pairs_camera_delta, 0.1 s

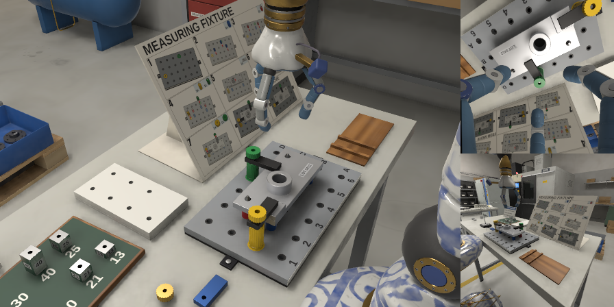R 80 -71 737, 1 80 60, -100 -1 3, 70, tips 0 -43 147, 37 22 146, -37 22 147. Base. Camera 593, -1 -80 -60

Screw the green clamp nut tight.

position x=+14 y=+11 z=-20 rotation rx=-0.6 ry=-8.2 rz=-6.4 grip=+1 thumb thumb_x=+0 thumb_y=+0 thumb_z=+0 index index_x=+1 index_y=-1 index_z=+0 middle middle_x=+0 middle_y=+0 middle_z=+0 | base forward=+0 left=+0 turn_left=+0.0
